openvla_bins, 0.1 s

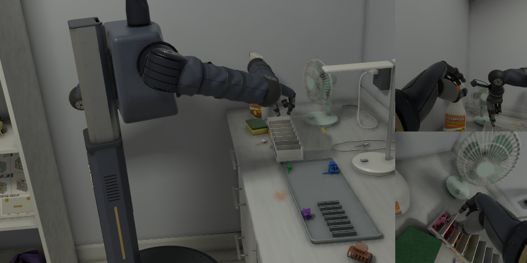R 330 -74 1820, 8 92 39, 97 -16 17, 14, tips 15 26 125, 15 67 126, 7 44 72, -10 41 64, -21 40 58. L 69 -218 1821, 98 12 -13, -13 99 -10, 15, tips 15 -32 124, 21 -62 125, 4 -62 125, -13 -62 121, -28 -64 109. Base. Camera 753, -8 -92 -39

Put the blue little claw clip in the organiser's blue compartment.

132 133 115 127 115 123 37 128 128 128 128 127 127 128 128 128 128 128 128 128 128 128 128 128 128 128 128 128 39 128 128 128 128 128 128 128 128 128 128 128 128 128 128 128 128 128 128
